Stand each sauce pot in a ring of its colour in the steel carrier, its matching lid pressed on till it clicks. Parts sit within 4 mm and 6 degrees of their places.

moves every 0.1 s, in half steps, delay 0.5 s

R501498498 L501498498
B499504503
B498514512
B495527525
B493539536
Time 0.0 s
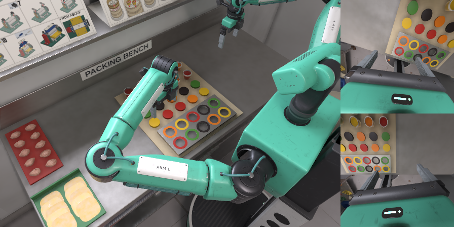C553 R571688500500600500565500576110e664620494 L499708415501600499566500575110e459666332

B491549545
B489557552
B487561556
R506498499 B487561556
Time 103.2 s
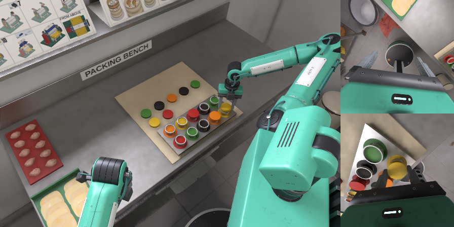C553 R577754456498599486600500490054e658655447 L466708319501600499535500594110e457666228

hold
R500496500
R501484498
R500472496
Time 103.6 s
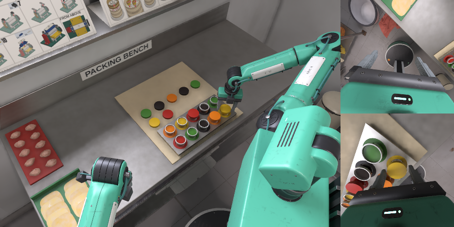C553 R578756455500600498600500490066e657654447 L466708319501600499535501594110e457666228

R500476496
hold
hold
R501500498500500500466
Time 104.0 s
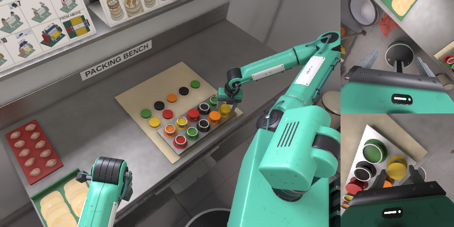C553 R577756455500600500600500490066e656653447 L466708319501600499535501594110e457666228

hold
hold
hold
R501500498
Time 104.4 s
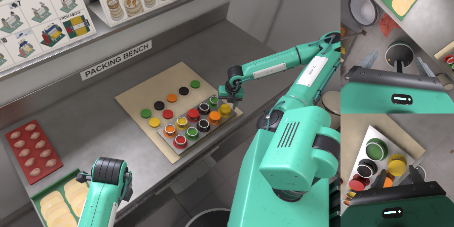C553 R577752455500600500600500490066e658652446 L466708319501600499535500594110e457666228

R501512498
R501524498
R501524498
R501526498
R501526498
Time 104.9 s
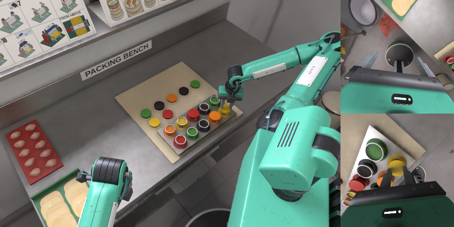C553 R577753455500600500600500490032e658652446 L466708319501600499535500594110e457666228

hold
hold
hold
R493498512
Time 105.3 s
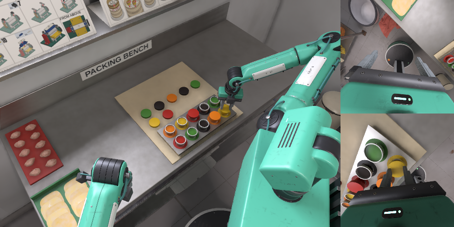C553 R577754455500600501600500490032e657653447 L466708318501600499535500594110e457666228

R481474530497500501521e498514506
R466468554e489524517
R456478567502500501537e472534532
R450494575
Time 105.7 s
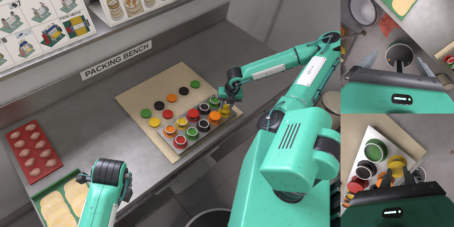C553 R577754455500600501600500490032e656653447 L466708318501600499535500594110e457666228

R448504578
R447510580
R446510582
R447510580
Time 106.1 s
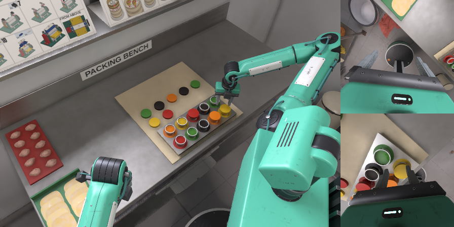C553 R573751461500600500600500490053e655656449 L465708319501600499535501594110e457666228

R447510580
R449512577
R452514572
R460516560
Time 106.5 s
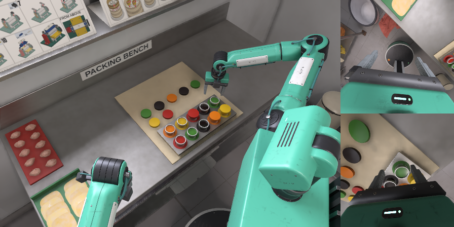C553 R562752479500600500600500490075e646665458 L466708319501600499535501594110e457666228

R469516545
R486516522
R497516505
hold
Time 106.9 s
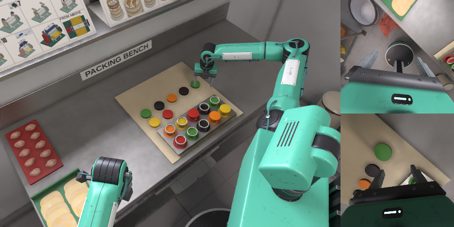C553 R551755496500600500599500490075e635676465 L466708319501600499535501594110e457666228

R501502498
R501498498
hold
R502500497
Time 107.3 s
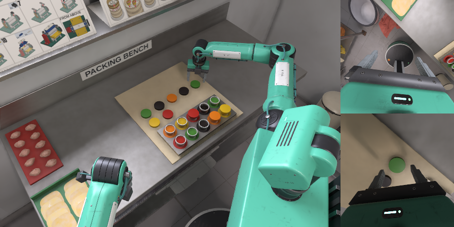C553 R544759507500600500599500490075e626683468 L466708319501600499535501594110e457666227

R502512497
R501526498
R501526498
R501518498
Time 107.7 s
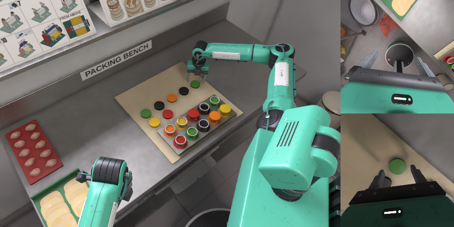C553 R544760507500600500600500490075e626684468 L466708319501600499535500594110e457666227

R501508498
hold
hold
R502498497500500500471
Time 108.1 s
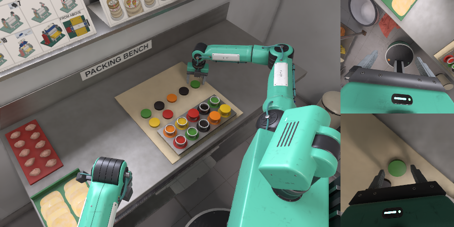C553 R544764507500600500600500490075e625684469 L466708319501600499535500594110e457666228

hold
hold
hold
R500492496
R510476485
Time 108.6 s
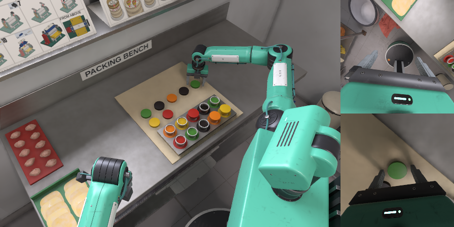C553 R544766507500600501600500490075e625685469 L466708319501600499535500594110e457666228

R519456470
R533450448494500501500
R545452429487500501500
R552458417486500500500
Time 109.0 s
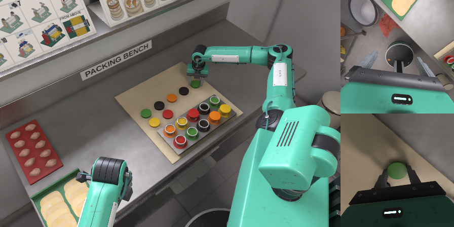C553 R544766507500600500600500490054e625685469 L466708319501600499535501594110e457666228

R554464411486500500500e553456472
R555468409486500500500
R552472414487500501500
R546482427
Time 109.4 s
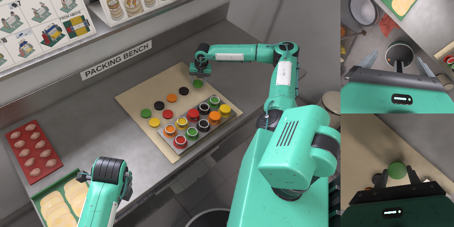C553 R548759500500600499600500490054e631679467 L466708319501600499535501594110e457666228

R535492444496500500500
R520506468
R507512488
R502512497
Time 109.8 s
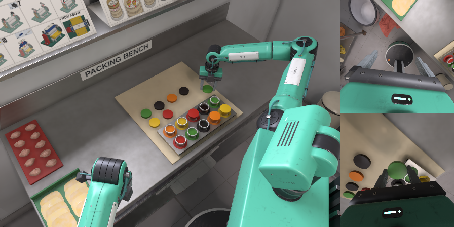C553 R559752482499599490599500490054e643668460 L466708319501600499535500594110e457666228

R501506498
hold
hold
hold
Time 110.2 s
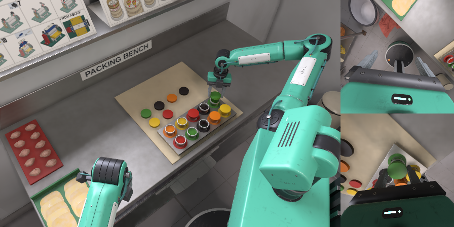C553 R566750471499599486599500490054e649662455 L466708319501600499535500594110e457666228

hold
R501508498
R499516497
R500512493
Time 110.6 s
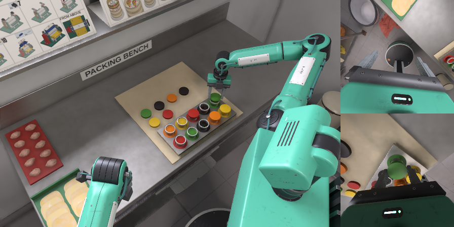C553 R566752471499599486599500490054e649662455 L466708319501600499535501594110e457666228

R500504488504500500500
R501504491517500499500
R502508497527500498512
R500504500520500498500
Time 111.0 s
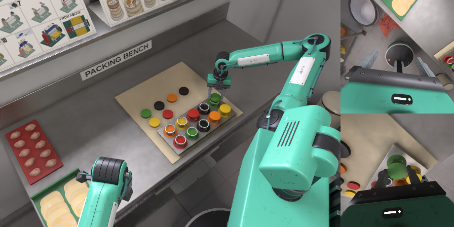C553 R566754471499599486599500490054e649662456 L466708319501600499535500594110e457666228

hold
hold
hold
R502484497
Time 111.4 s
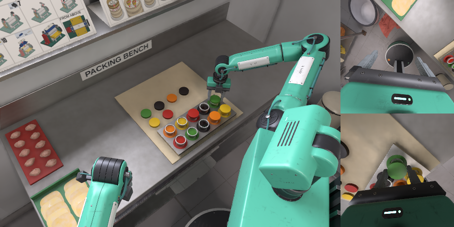C553 R566756470500600494599500490054e648662456 L466708319501600499535501594110e457666228

R503472495500500500466
R502476497
hold
hold
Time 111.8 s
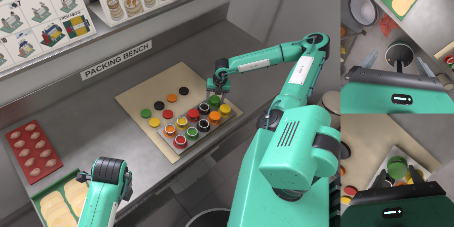C553 R566756470500600500600500490066e648661456 L466708319501600499535501594110e457666228

R501502498
R502512497
R500524496
R499524497
